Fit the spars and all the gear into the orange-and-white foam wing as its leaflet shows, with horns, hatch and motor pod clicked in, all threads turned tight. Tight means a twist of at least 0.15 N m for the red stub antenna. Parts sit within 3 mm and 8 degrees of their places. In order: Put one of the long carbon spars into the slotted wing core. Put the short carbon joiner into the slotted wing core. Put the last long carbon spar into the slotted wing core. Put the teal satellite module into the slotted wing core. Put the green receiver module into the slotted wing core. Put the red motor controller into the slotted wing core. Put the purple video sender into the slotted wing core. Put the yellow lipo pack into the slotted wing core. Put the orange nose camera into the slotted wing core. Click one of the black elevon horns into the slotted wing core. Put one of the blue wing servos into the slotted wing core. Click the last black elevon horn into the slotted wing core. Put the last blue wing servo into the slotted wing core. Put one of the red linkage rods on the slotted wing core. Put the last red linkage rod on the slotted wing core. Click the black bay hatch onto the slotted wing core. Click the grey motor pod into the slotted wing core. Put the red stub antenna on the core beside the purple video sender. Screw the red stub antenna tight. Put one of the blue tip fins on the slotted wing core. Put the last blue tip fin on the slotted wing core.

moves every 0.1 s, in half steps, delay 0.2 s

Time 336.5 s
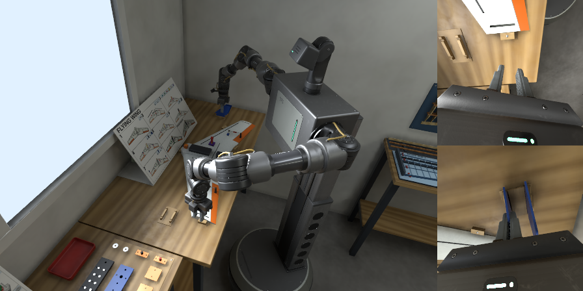C538 R518763679500600500530500595003e551648647 L490751438500600500581500442026e519643399

R603486456
R605498454
R603502456e574474500
R597506458e568482498
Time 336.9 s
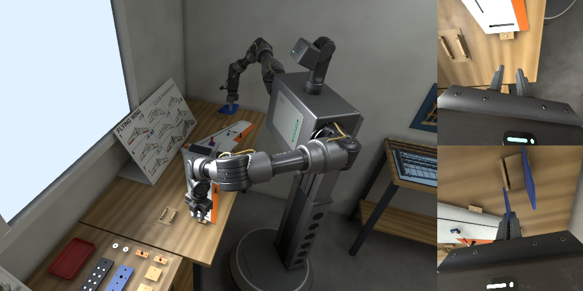C538 R535756672500600501530500595003e569638649 L491751437500600500581500442026e519643399

R589512462e560486495
R571520470
R550526479
R524520489
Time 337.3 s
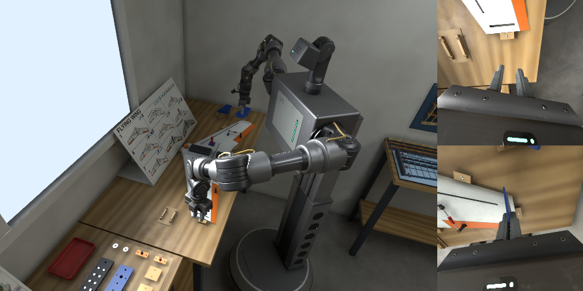C538 R554757663500600500530500595003e582633649 L491751438500600500581500442026e519643398

hold
hold
R500498500
hold
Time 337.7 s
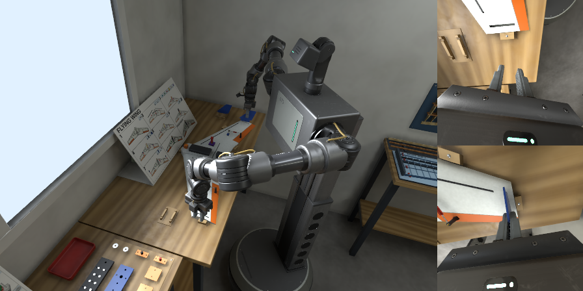C538 R561761660500600500530500595003e585634649 L491751438500600500581500442026e519643398

hold
R502502500
R504506498
R504506498
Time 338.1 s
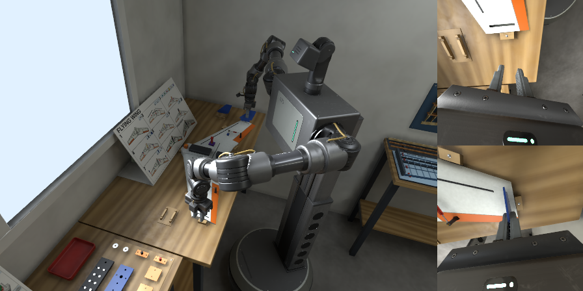C538 R561761660500600500530500595003e585634649 L491751438500600500581500442026e519643398

R504506498
R504506498
R502506498500502500500
R500506498
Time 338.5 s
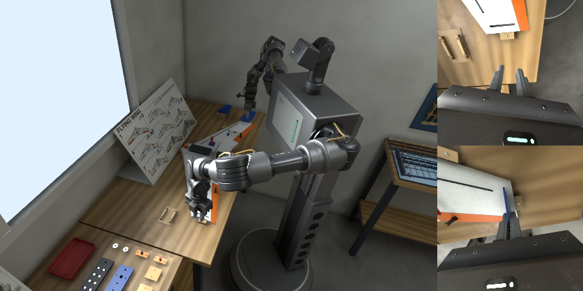C538 R561762660500600500530500595003e585635649 L491751438500600500581500442026e519643398

R500506500
R498504500
R496502502
R496502502
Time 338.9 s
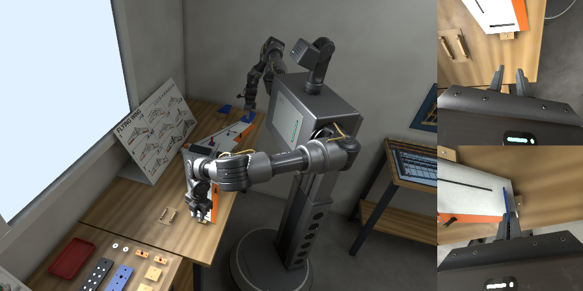C538 R562764660500600500531500595003e584636649 L491751438500600500581500442026e519643398

R496502502
R496504500
R498506500
R500508500
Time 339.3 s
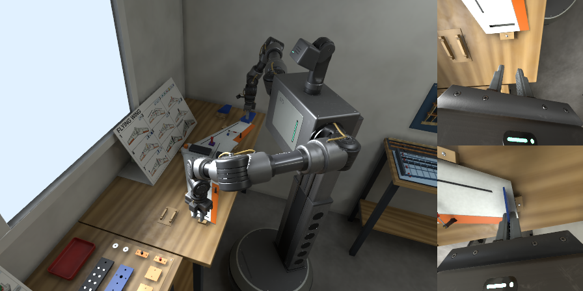C538 R561764660500600500531500595003e583637649 L491751438500600500581500442026e519643398

R500508500
R502508498
R504510498
hold
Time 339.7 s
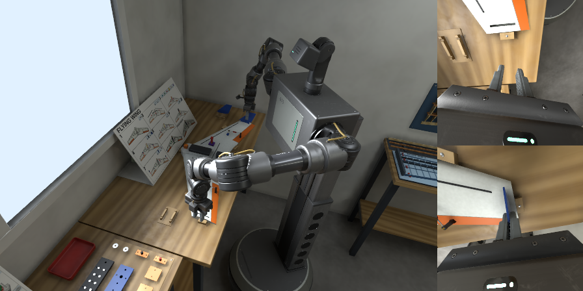C538 R561766660500600500531500595003e582638649 L491751438500600500581500442026e519643398

hold
hold
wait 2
R500500500500500500510
hold
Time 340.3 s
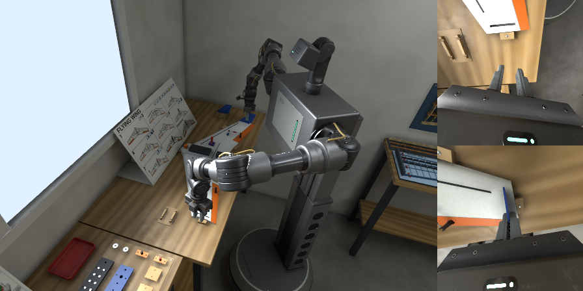C538 R561767660500600500531500595003e582639649 L491751438500600500581500442026e519643398

hold
hold
hold
hold
hold
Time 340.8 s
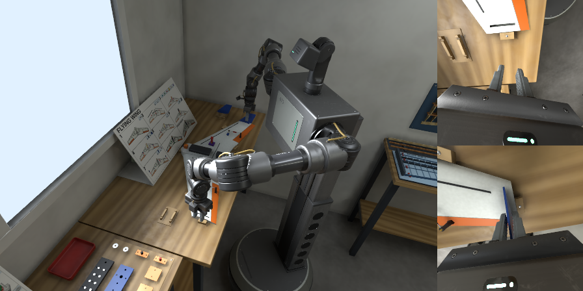C538 R561767660500600500531500595013e582639649 L491751438500600500581500442026e519643398

hold
R502468500
R500434500e534452493
R496408504e540436489
R484404510500500500511e532436487
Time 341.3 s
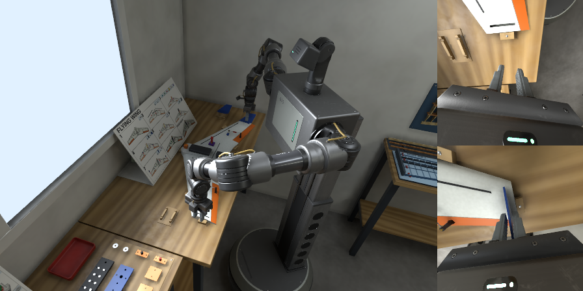C538 R561767660500600500531500595013e582637649 L491751438500600500581500442026e519643398

R457424529e496462494
R429452550e464488501
R409478564e438514509
R404492570e430526508
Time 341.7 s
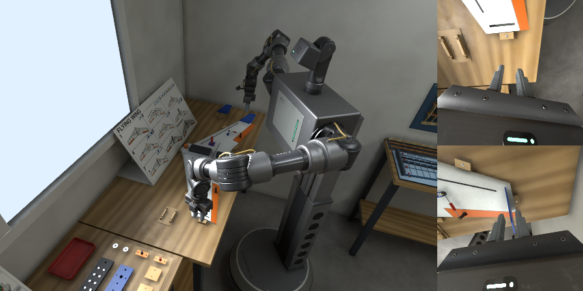C538 R558748663499600500531500595024e588626647 L491751437500600500581500442026e519643399

R406498568e420538508
R410500566500498500500
R415504562
R421512556
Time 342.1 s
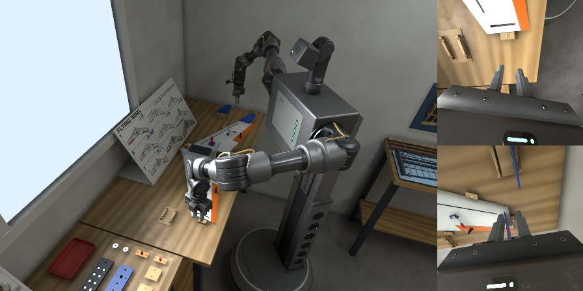C538 R542745675500600500531500595024e575630649 L490751438500600500581500442026e519643398

R437522543
R455526531502500500500
R480518518
R496506506
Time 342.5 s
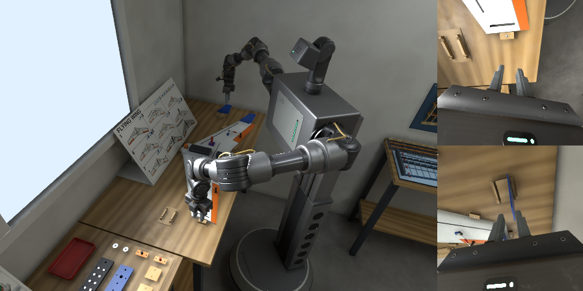C538 R526746687500600499530501595024e558640648 L491751438500600500581500442026e519643398

R502498500
hold
hold
R496520502
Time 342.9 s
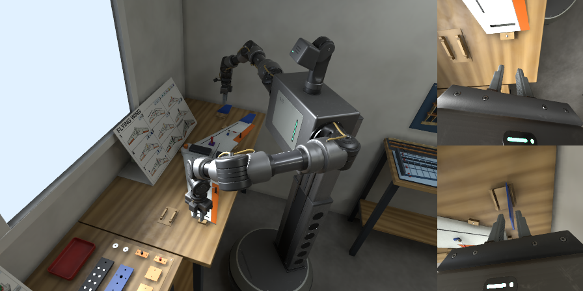C538 R522750690500600500530500595024e554643648 L491751438500600500581500442026e519643398

R496540502
R498556500
R500558500
R502556500
